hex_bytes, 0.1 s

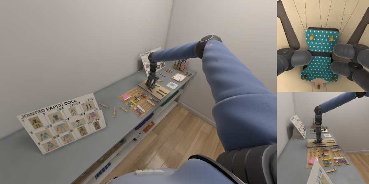R 152 711 846, 1 100 0, -73 0 -69, 30, tips 0 -29 159, 15 25 160, -15 23 160. Base. Camera 729, 0 69 72, 100 0 0

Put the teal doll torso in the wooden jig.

805809824800800800E5D800800800800800800800800800800800800
